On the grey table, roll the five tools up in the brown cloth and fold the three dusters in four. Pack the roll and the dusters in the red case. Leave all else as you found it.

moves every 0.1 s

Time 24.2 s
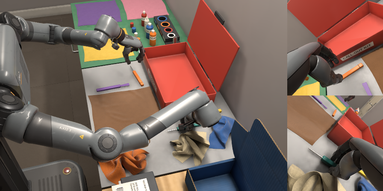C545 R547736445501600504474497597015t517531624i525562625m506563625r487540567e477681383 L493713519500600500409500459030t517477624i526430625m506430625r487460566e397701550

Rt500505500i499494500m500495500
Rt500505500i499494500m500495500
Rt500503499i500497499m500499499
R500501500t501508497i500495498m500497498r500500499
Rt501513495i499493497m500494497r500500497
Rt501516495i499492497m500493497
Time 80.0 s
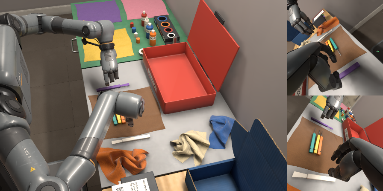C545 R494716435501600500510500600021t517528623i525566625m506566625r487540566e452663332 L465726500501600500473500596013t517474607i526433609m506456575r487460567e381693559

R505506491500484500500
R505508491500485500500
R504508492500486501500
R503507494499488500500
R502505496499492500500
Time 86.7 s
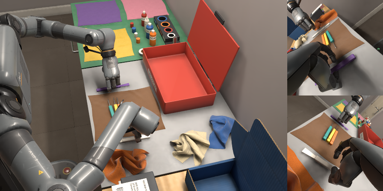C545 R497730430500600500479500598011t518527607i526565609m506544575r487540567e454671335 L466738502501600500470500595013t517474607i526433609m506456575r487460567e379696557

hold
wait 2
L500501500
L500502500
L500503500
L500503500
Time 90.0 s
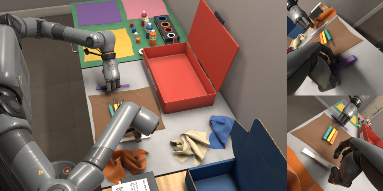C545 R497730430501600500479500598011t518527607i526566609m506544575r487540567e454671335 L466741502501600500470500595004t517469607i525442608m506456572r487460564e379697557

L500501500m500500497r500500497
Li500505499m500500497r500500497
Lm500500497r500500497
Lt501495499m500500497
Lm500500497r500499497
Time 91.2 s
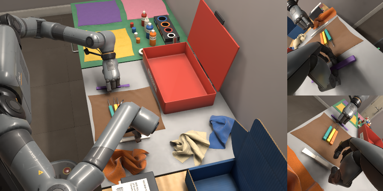C545 R497730430501600500479500598011t518527607i526566609m506544575r487540567e454671335 L466740502501600500470500595004t517469607i525443609m506455564r487458557e379697557

L500499500
L500496500
L500493500
L499491500
L499490500
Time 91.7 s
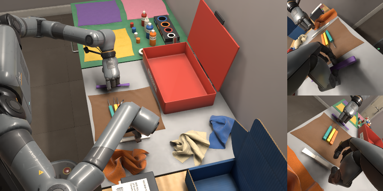C545 R497730430500600500479500598011t518527607i526566609m506544575r487540567e454671335 L466738502501600500470500595003t517468607i525442609m506455564r487458557e379696557

L500490500
L500493500
hold
hold
hold
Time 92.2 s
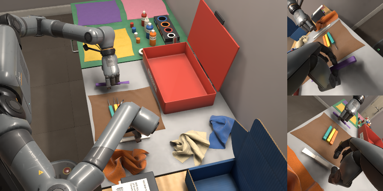C545 R497730430501600500479500598011t518527607i526566609m506544575r487540567e454671335 L466735502501600500470500595003t517468607i525442609m506455564r487458557e379695558

L500496499500498500500
L500490498500496500500
L500482497500493500500
L501478495500490500500
L502482493500488500500
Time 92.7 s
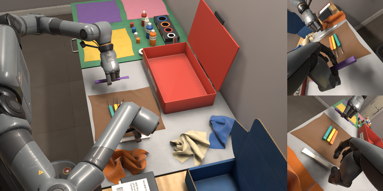C545 R497730430501600500479500598011t518527607i526566609m506544575r487540567e454671335 L466727500501600501458500591003t517468607i525442609m506455564r487458557e379694559

L502489491499486500500
L502492490499485500500
L502493489500485500500
L503494488500485500500
L504495488500486500500
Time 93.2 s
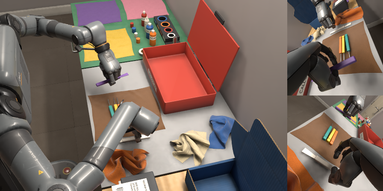C545 R497730430501600500479500598011t518527607i526566609m506544575r487540567e454671335 L468723494501600500434500575003t517468607i525442609m506455564r487458557e379695558

L504496487500486500500
L505496486500485499500
L505496486499485499500
L504497486499485500500
L504498485500485500500
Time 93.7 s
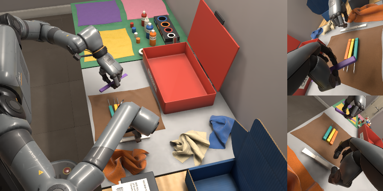C545 R497730430501600500479500598011t518527607i526566609m506544575r487540567e454671335 L471721486501600500415501553003t517468607i525442609m506455564r487458557e383700554

L505498485500486500500
L505498486500486500500
L504499487500485500500
L503499487500485500500
L503500487500486500500
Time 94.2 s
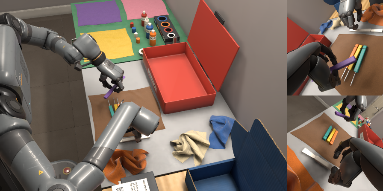C545 R497730430501600500479500598011t518527607i526566609m506544575r487540567e454671335 L473720479501600500404501527003t517468607i525442609m506455564r487458557e391706548

L504501487500486500500
L504502487500485500500
L503503488500485500500
L503505488500486500500
L503506488500486500500
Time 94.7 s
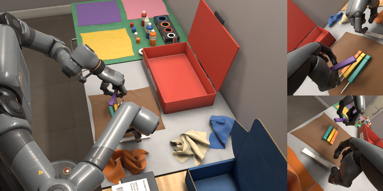C545 R497730430501600500479500598011t518527607i526566609m506544575r487540567e454671335 L475722472501600500400501500003t517468607i525442609m506455564r487458557e399711539

L504507488500485499500i499505497r500499500
L504508488500485500500
L503508488500486500500
L503508489500487500500
L502507491500489500500
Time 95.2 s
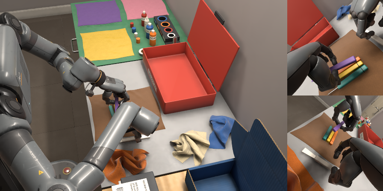C545 R497730430501600500479500598011t518527607i526566609m506544575r487540567e454671335 L477727466501600500404501473003t517468607i525442609m506455564r486457557e406716528

L501505494500492500500
L501503497500495500500
hold
hold
L500500500
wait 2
L499500500500499500500
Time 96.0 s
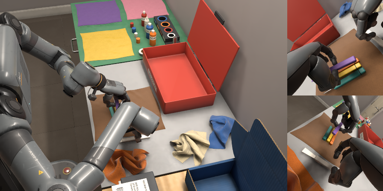C545 R497730430500600500479500598011t518527607i526566609m506544575r487540567e454671335 L478728465501600501406501467003t517468607i525442609m506455564r486457557e407717524

L499500500500498500500
L500501500500497500500
L500502501500495500500
L499504501500493500500
L499505501500492499500
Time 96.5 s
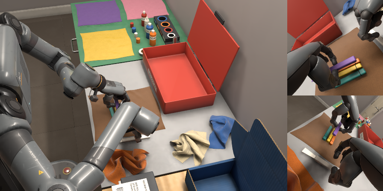C545 R497730430500600500479500598011t518527607i526566609m506544575r487540567e454671335 L477729465501600501409501459003t517468607i525442609m506455564r486457557e407718522

L499507501500492499500
L500508500500493500500
L500509500500496500500
L500509500
L500507500
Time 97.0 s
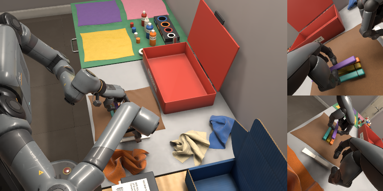C545 R497730430500600500479500598011t518527607i526566609m506544575r487540567e454671335 L477733465502600501413502450003t517468607i525442609m506455564r486457557e406719520

L500505500
hold
hold
hold
L500500500
L500501500
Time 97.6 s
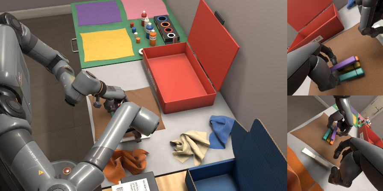C545 R497730430501600500479500598011t518527607i526566609m506544575r487540567e454671335 L477735465502600501413502450003t517468607i525442609m506455564r486457557e405720521

L500502500e501498502
L500503500e501498503
L500503500
L500502500
L500502500
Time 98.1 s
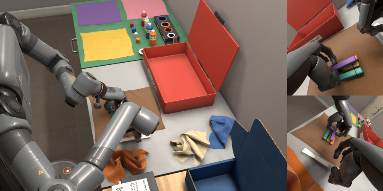C545 R497730430500600500479500598011t518527607i526566609m506544575r487540567e454671335 L477736465502600501413502450003t517468607i525442609m506455564r486457557e405719521

L500503500
L500503501
L499503501
L499502500
L500500500
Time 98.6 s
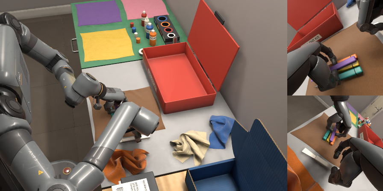C545 R497730430501600500479500598011t518527607i526566609m506544575r487540567e454671335 L477737465502600501413502450003t517468607i525442609m506455564r486457557e405719522

hold
hold
hold
hold
L500500500
hold
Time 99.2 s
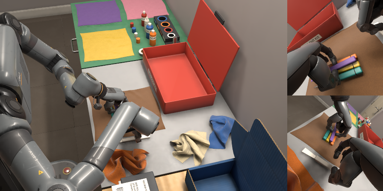C545 R497730430501600500479500598011t518527607i526566609m506544575r487540567e454671335 L477737465502600501413502450003t517468607i525442609m506455564r486457557e405719522

hold
L500499500t501498499i500503498
Lt500499500i500501500
Lt500501500i500499500
Lt500501500i500498500
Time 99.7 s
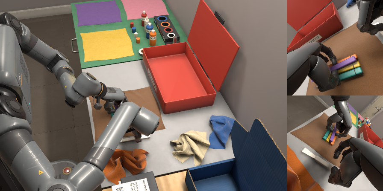C545 R497730430500600500479500598011t518527607i526566609m506544575r487540567e454671335 L477737465502600501413502450005t517470608i525441609m506455564r486457557e405719521

Lt500502500i500498500
L499499500t500503500i500497499
L499497500t500506501i500493500m500501504r500501503
L500494500t501503500m500501507r500502506
L500489500m500501507r500503507
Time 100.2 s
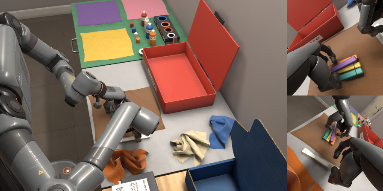C545 R497730430501600500479500598011t518527607i526566609m506544575r487540567e454671335 L477735465502600501413502450013t517475608i526434609m506456569r487459561e405719521

L500486500t500499500m500500506r500501506
L500490500m500500504
Lm500500503r500500502
hold
Lr500500501
L500499500
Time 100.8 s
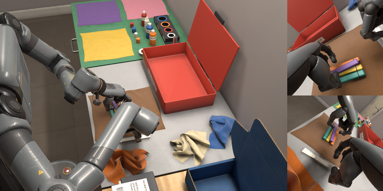C545 R497730430500600500479500598011t518527607i526566609m506544575r487540567e454671335 L477732465502600501413502450013t517474608i526433609m506456574r487460566e407719521

L499496502
R500501500 L498491504500501500500
R500503500 L495483509500503501500
R500504500 L492476514500505501500
R500505500 L487479523500506500500
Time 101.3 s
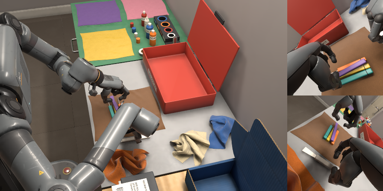C545 R497732430500600500479500598011t518527607i526566609m506544575r487540567e454672335 L475723470502600500411502455013t517474608i526433609m506456574r487459566e406718523

R500506500 L483484532500507500500e479495529
R499506500 L481488536500507501500e472494532
R499506500 L480491535500506500500e466496527
R500505500 L482494530500505500500e458516496
R500505500 L485494526500505500500e451541445
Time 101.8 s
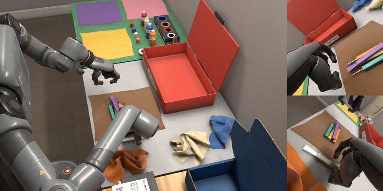C545 R497735430501600500480500598011t518527607i526566609m506544575r487540567e454673335 L464718488502600500406501467013t517474608i526433609m506456574r487459567e389719533

R500504500 L487496524500504500500e452545405
R500503499 L487498524501502500500e463528392
R500502499 L487500523502501500500e477508391
R500503500 L491501517e490497420
L496501508e499495465
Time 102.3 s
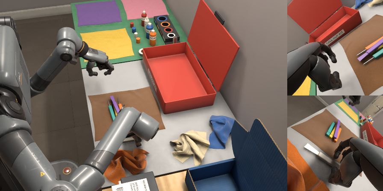C545 R497737430500600500479500598011t518527607i526566609m506544575r487540567e454674335 L458717499502600500404502470013t517474608i526433609m506456574r487459567e372731482

Le501498492
hold
hold
hold
hold
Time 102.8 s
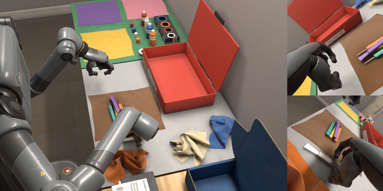C545 R497737430500600500479500598011t518527607i526566609m506544575r487540567e454674335 L458717499501600500405501470013t517474608i526433609m506456574r487459567e372731480

hold
R500501500
R500503500
R500503500
R500503500
R500503501
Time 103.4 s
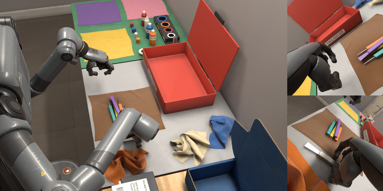C545 R497738430500600500479500598011t518527607i526566609m506544575r487540567e454675336 L458717499502600500405502470013t517474608i526433609m506456574r487459567e372731480

R500503501
R500502500
R500502500
R500503500
R500503500
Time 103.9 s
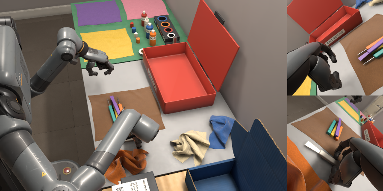C545 R497740430501600500479500598011t518527607i526566609m506544575r487540567e454675336 L458717499502600500405502470013t517474608i526433609m506456574r487459567e372731480

R499503500
R499503500
R500502500
R500503500
R500503500
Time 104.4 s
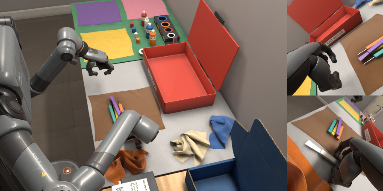C545 R497741430501600501479500598011t518527607i526565608m506544575r487540567e454676336 L458717499502600500405502470013t517474608i526433609m506456574r487459567e372731480

R500500500
hold
hold
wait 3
Rt500502500i500498500
Rt500505500i500495500
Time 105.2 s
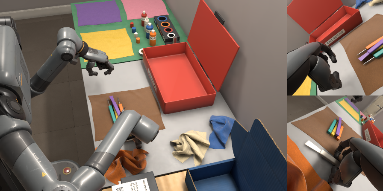C545 R497741430500600500479500598010t518528607i526564609m506544575r487540567e454676336 L458717499502600500405502470013t517474608i526433609m506456574r487459567e372731480

hold
Ri500495500
Ri500495500
Rt500498500i500499500
Rt500501499i500497499m500500499r500500498
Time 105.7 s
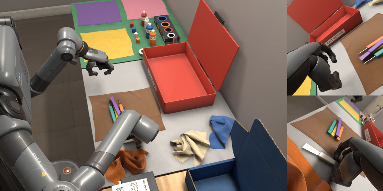C545 R497740430500600500479500598005t517530608i525559609m506544575r487540567e454676336 L458717499502600500405502470013t517474608i526433609m506456574r487459567e372731480

Rt501505498i500495497m500500497r500500497
Rr500500497
R500501500t501505498i500495498m500500497r500500497
Rm500500497r500500497
R500501500m500500497r500500497
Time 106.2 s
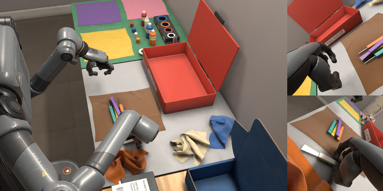C545 R497741430501600500479500598003t517532607i525558608m506544570r487540562e454676336 L458717499502600500405502470013t517474608i526433609m506456574r487459567e372731480

Rm500500497r500500497
hold
Rt501505499m500500497r500501497
hold
Rm500500497r500501498
hold
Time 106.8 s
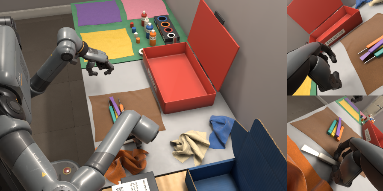C545 R497741430501600500479500598003t517532607i525558608m506544565r487542557e454676336 L458717499502600500405502470013t517474608i526433609m506456574r487459567e372731480

hold
Ri500495498m500501499r500501499
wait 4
R500498500
R500496500
R500493500
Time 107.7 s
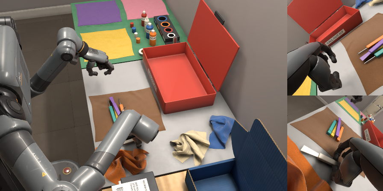C545 R497740430500600500479500598003t517532607i525558609m506545564r486543556e454676336 L458717499502600500405501470013t517474608i526433609m506456574r487459567e372731480

R500491500
R500489500
R500489500
R500493500
hold
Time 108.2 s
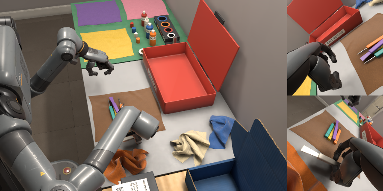C545 R497735430501600500480500598003t517532607i525558609m506545564r486543556e454674335 L458717499502600500405502470013t517474608i526433609m506456574r487459567e372731480

hold
hold
R499496501500502500500
R498490502500504500500
R497483503500507500500
R496478505500510500500
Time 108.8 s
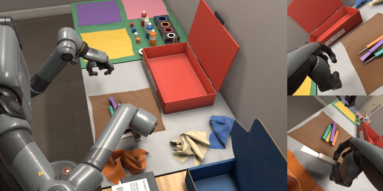C545 R496731431501600500486500599003t517532607i525558609m506545564r486543556e453671334 L458717499502600500405501470013t517474608i526433609m506456574r487459567e372731480

R495480507500512500500
R494486508501514500500
R493490510502515500500
R491491510502515500500
R490491512502515500500
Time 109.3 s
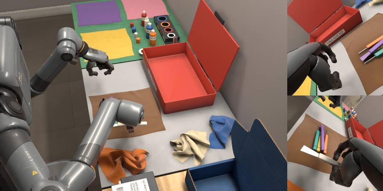C545 R492723436501600502512498599003t517532607i525558609m506545564r486543556e451667331 L458717499501600500405501470013t517474608i526433609m506456574r487459567e372731480

R490492512502514499500
R490494513502514499500
R490495513502515500500
R490495513502515500500
R489496514501514499500e500530508
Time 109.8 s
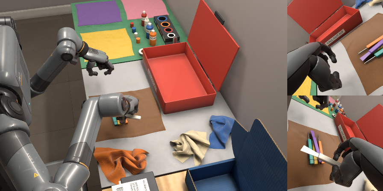C545 R487719443502600505539495592003t517532607i525558609m506545564r486543556e450672332 L458717499502600500405501470013t517474608i526433609m506456574r487459567e372731480

R490497514501511498500e491566519
R494497509502510499500e475592532
R497498504501510500500e467589543
R496500504500512500500e465573551
R493501508501514500500e468555551
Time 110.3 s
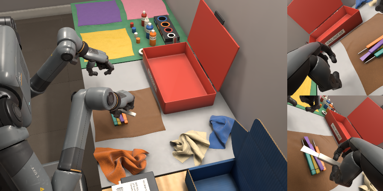C545 R483718448504600507558492581003t517532607i525558609m506545564r486543556e437712350 L458717499502600500405502470013t517474608i526433609m506456574r487459567e372730480

R492501510501515499500e476536541
R492501509500514498500e482522531
R493502508500514497500e487513521
R493503508501515497500e492508514
R493505508501515498500e494507511
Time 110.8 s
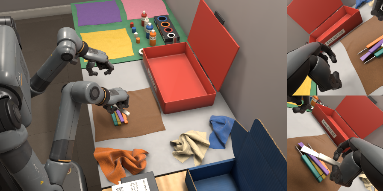C545 R479719453510599507578488561003t517532607i525558609m506545564r486543556e427725366 L458717499501600500405501470013t517474608i526433609m506456574r487459567e372730480

R494506509501514498500
R494507508501514497500
R494508508501515497500
R494509507501515498500
R494510507501514498500
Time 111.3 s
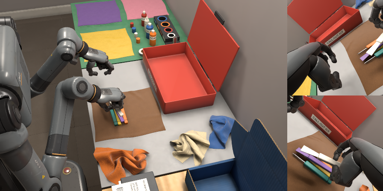C545 R476723457516599506591483537003t517532607i525558609m506545564r486543556e424728372 L458717499502600500405502470013t517474608i526433609m506456574r487459567e372730480

R495510506501513498500
R496509505501511498500
R497507504501508498500
R498505502500506499500
hold
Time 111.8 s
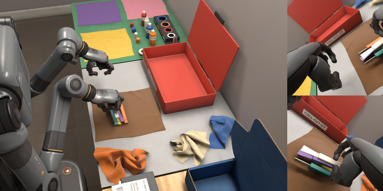C545 R474727459520598504596479518003t517532607i525558609m506545564r486543556e421729377 L458717499502600500405502470013t517474608i526433609m506456574r487459567e372730480

hold
R500502500500500500500
R500504500
R499508500500501500500
R499511500
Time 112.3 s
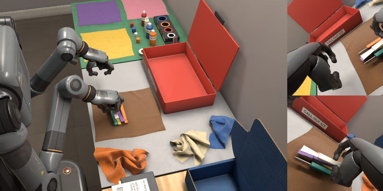C545 R474729459520598503596479517003t517532607i525558609m506545564r486543556e420729377 L458717499502600500405502470013t517474608i526433609m506456574r487459567e372730480

R499513500
R500512500
R500509500500501500500
R500505500
R500502500
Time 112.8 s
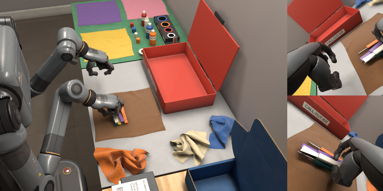C545 R474735459520598503597479516003t517532607i525558609m506545564r486543556e418730375 L458717499502600500405502470013t517474608i526433609m506456574r487459567e372730480

hold
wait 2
R500500500
R500501500
R500502500
R500502500
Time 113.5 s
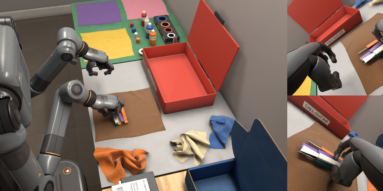C545 R474735459520598503597479516003t517532607i525558609m506545564r486543556e418729374 L458717499502600500405502470013t517474608i526433609m506456574r487459567e372730480

R500500500
hold
hold
hold
hold
hold
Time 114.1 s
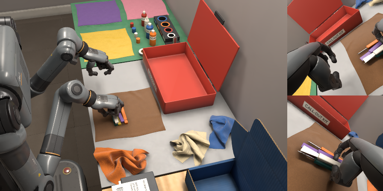C545 R474735459520598503597479516003t517532607i525558609m506545564r486543556e418729374 L458717499502600500405502470013t517474608i526433609m506456574r487459567e372730480

R500499500
Rt500502499i500498499
Rt500499500i500501500
hold
Rt500498500i500502500
